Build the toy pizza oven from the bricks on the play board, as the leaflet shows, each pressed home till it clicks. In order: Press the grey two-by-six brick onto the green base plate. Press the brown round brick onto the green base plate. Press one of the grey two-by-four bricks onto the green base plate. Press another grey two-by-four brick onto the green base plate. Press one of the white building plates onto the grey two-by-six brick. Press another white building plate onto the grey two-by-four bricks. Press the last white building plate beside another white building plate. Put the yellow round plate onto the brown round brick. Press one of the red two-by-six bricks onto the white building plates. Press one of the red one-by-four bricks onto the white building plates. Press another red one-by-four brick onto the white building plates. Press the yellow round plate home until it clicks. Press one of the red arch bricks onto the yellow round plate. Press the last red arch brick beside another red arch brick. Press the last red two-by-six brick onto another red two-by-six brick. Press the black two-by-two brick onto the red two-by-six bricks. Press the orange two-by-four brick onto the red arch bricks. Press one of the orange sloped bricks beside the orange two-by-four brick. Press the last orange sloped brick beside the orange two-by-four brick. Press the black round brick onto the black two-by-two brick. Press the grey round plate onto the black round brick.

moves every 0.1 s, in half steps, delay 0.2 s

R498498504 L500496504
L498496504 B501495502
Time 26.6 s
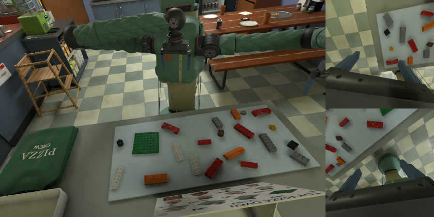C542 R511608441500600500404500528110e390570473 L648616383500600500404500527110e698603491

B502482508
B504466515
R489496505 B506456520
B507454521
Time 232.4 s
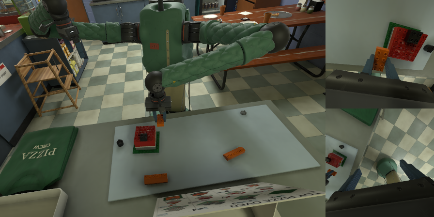C542 R390587455500600500428500569110e308574541 L485651396500600500400500501030e605572428

L455500489e443506481
L473502493
L488500498
L498502500500500500500
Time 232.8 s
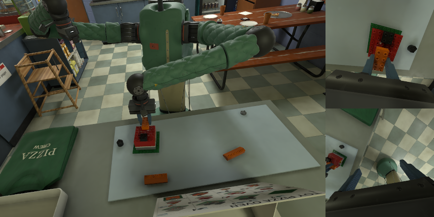C542 R390587455500600500428500569110e308574541 L469650392500600500400500501030e591572423

hold
hold
hold
hold
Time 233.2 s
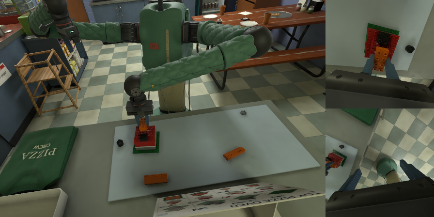C542 R390586456500600500428500569110e308574541 L467651392500600500400500501030e589572423

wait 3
L506498501
hold
hold
L504496503
hold
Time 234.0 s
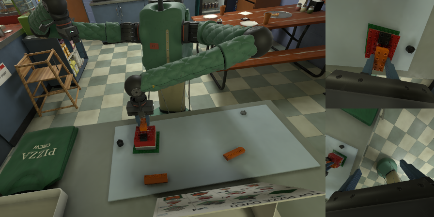C542 R390587455500600500428500569110e308574541 L468651391500600500400500501030e589573423

hold
L502510500
L502524498
L503530496
L503522496
L502514498
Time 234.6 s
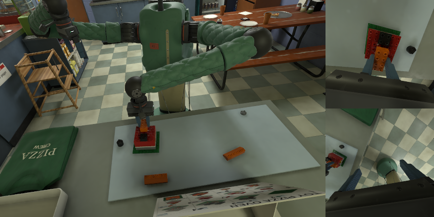C542 R390586456500600500428500569110e308574541 L468652391500600500400500501030e589574422

L502508500
L502504502
L502502502
L502504502
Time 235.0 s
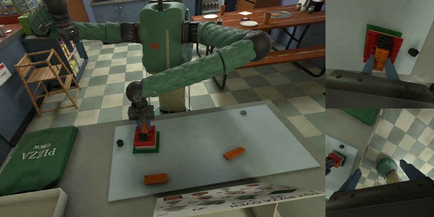C542 R390587455500600500428500569110e308574541 L468658390500600500400500501030e589576422

hold
hold
L500502500
L498500500
hold
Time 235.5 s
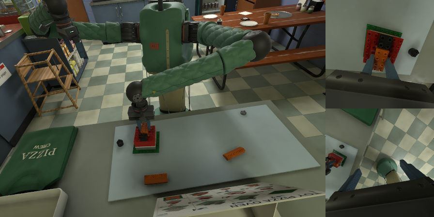C542 R390587456500600500428500569110e308574541 L468658390500600499400500501030e589577422

hold
L502500502
hold
L502502502
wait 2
L502510502e487508495
L502518502
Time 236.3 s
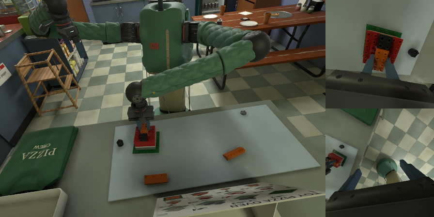C542 R390586456500600500428500569110e308574541 L468658390500600500400500501030e588577422

L502524502
L502530502
hold
hold
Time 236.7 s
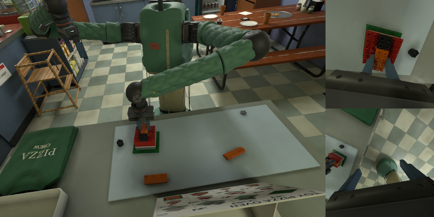C542 R390586456500600500428500569110e308574541 L468658390500600499400500501030e588576422

L502512502
L504500503
L504496503
hold
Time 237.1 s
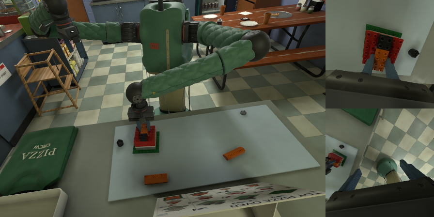C542 R390587456500600500428500569110e308574541 L468659390500600499400500501030e588577422

hold
hold
L502496502502500500511
hold
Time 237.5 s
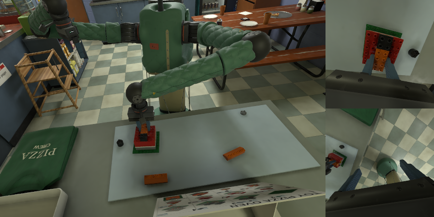C542 R390587455500600500428500569110e308574541 L468659390500600499400500501030e588577422

hold
L502498502500500500500
hold
hold
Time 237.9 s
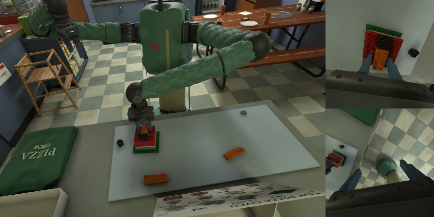C542 R390586455500600500428500569110e308574541 L468659390500600500400500501041e588577422

hold
L504478501
L505460495e492486500
L510450471500498500500
L514456448500496500500
L521476421500494500500
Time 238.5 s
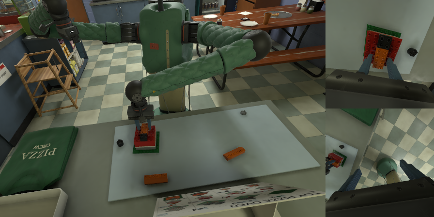C542 R390587455500600500428500569110e308574541 L468655390500600500400500501041e589575422

L526500405500496500540e480522490
L527518399500496500540e476524489
L524524405498496500540
L524530405498494500540
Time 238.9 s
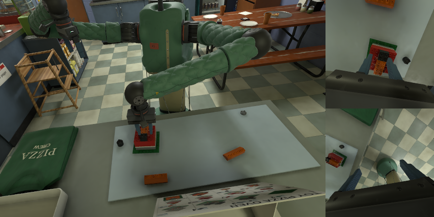C542 R390586456500600500428500569110e308574541 L472650374500600501400500498046e588575422

L524536407498496500525
L525542409e456542484
L524546415498498500500
L517544430
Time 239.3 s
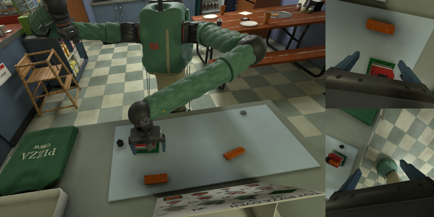C542 R390586456500600500428500569110e308574541 L476656354500600501400500495110e584581420

L514542448
L510530469
L505522487
L503512496
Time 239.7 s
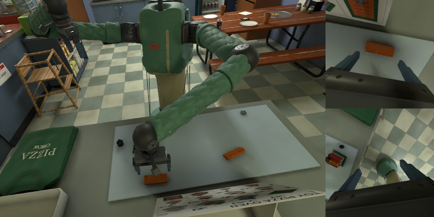C542 R390587455500600500428500569110e308574541 L480666339500600501400500494110e578588418

L502506500
hold
hold
hold
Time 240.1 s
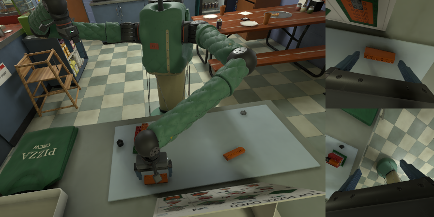C542 R390586456500600500428500569110e308574542 L481670337500600500400500494110e577590417

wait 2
L502506502
L502518502500500502500
L502526500e477522494
L504524501
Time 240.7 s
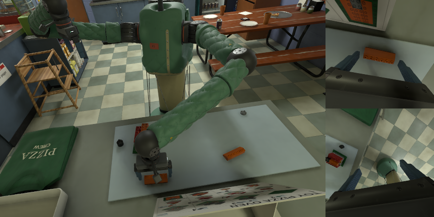C542 R390586456500600500428500569110e308574541 L480671337500600500400500494110e577590417

L502516500
L504512503
hold
hold
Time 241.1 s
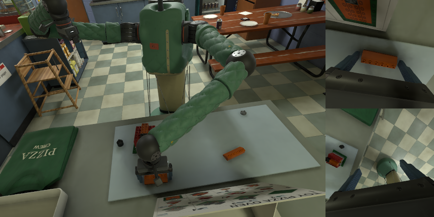C542 R390587455500600500428500569110e308574541 L481676336500600500400500494110e577592417

L502496500500500500460
L502498500500500500460
L502498502500500500460
L504498503500500500460
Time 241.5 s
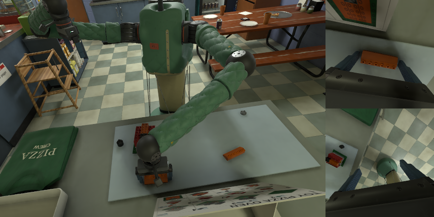C542 R390586456500600500428500569110e308574541 L480676336500600500400500494108e576593417

L504496503500500500490
L502496502500500500490
L502496502500500500490
hold
hold
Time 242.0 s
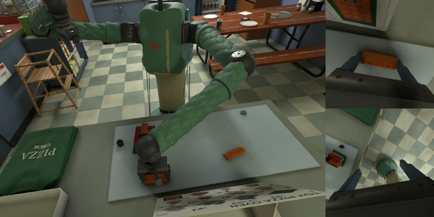C542 R390587455500600500428500569110e308574541 L481677337500600500400500494095e576593417

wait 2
L502482502500504500500
L501466504500508500500
L499454508500518500500
L498454512500526500500
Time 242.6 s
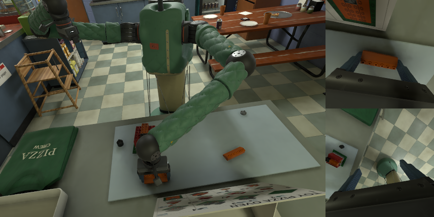C542 R390587455500600500428500569110e308574541 L480675337500600500400500496095e576593417

L495450517500532500500e488486500
L494452523500536500500e490484500
L490452531500538500500e494488501
L487456534500538500500e494490501
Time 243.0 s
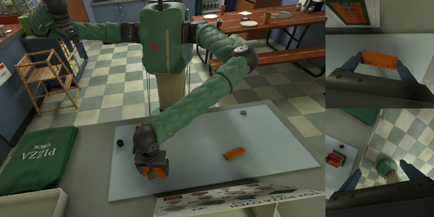C542 R390587455500600500428500569110e308574541 L479665339500600500401500515095e578589417

L487460536502538500500e492492500
L486466540502538500500
L486468542500538500500
L484470544500538500500
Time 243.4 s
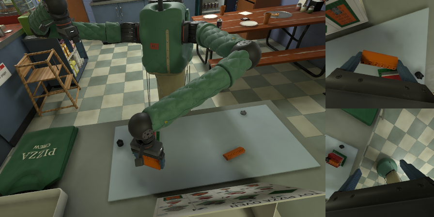C542 R390587456500600500428500569110e308574541 L476657346500600500409500542095e580584418

L483474548500538500500
L483478548502538500500e488498498
L482480550502538500500e488498498
L482482550500538500500e490498498
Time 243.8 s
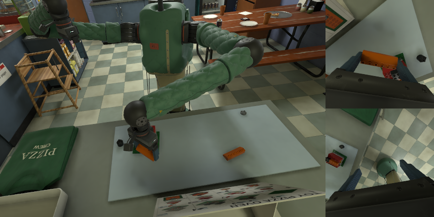C542 R390587455500600500428500569110e308574541 L473652355500600500424500565095e582582419

L482486550500538500500e490502498
L481486547500538500500e488504498
L480488549500536500500e485508495
L480490551500538500500e487508495
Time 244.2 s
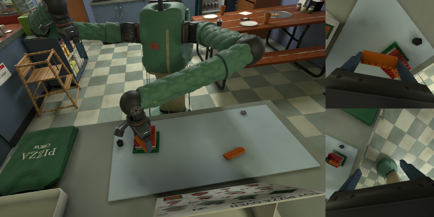C542 R390587456500600500428500569110e308574541 L469649365500600500445500583095e583579420

L482494552502538500500e485508495
L482498552502538500500e485510495
L482500552500538500500e483510495
L482504550500536500500e485512495
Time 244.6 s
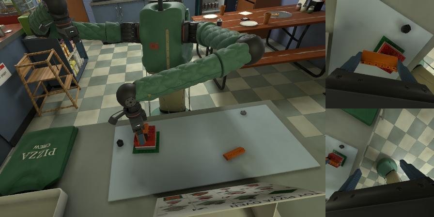C542 R390587456500600500428500569110e308574541 L465648374500600500466500594095e582579420

L486506540500530502500e485512495
L488508530500524502500
L494508519500518500500
L498508512500512500500
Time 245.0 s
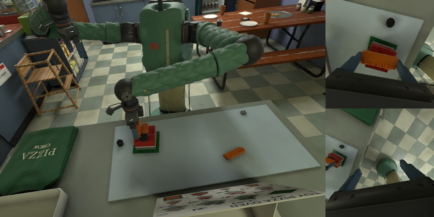C542 R390587455500600500428500569110e308574541 L460650384500600500493500600095e582579420

L501504506500506500500
hold
hold
hold
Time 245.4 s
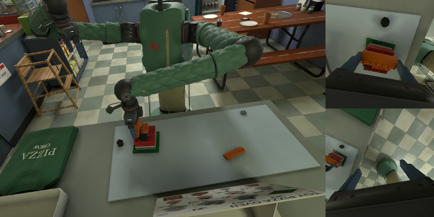C542 R390587455500600500428500569110e308574541 L459651386500600500501500600095e581580419

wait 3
L502512502502502500500
L502526502
L504530501
L506522501500500502500
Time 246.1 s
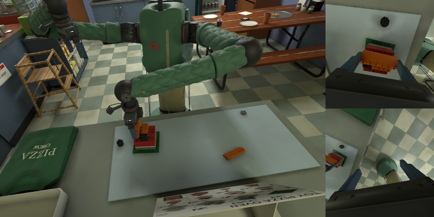C542 R390586456500600500428500569110e308574541 L459653386500600501502499600095e581581419

L506512501
L504506503
L502504502
L502504502
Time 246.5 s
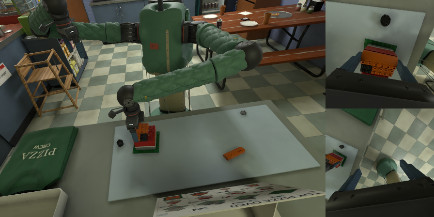C542 R390587455500600500428500569110e308574541 L460658386500600501502499600095e582584419

hold
hold
L502502502
L501500504
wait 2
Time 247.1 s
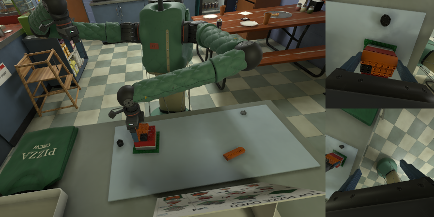C542 R390587456500600500428500569110e308574541 L460658386500600501502499600095e581585419

L503502505
L502502502
hold
hold
hold
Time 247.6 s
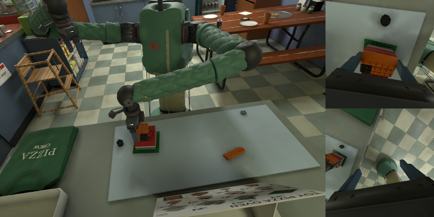C542 R390587455500600500428500569110e308574541 L460658386500600501502500600095e582585419

L502514502e485512495
L502524502e487514495
L502532502
L502538502
L502540502
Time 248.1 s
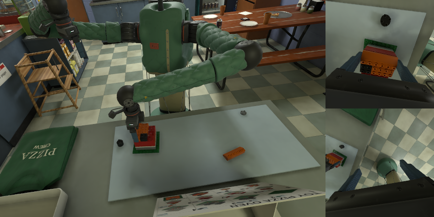C542 R390586456500600500428500569110e308574541 L460658386500600500502500600095e581584419

L502532502
L504516503
L504502503
L502498502
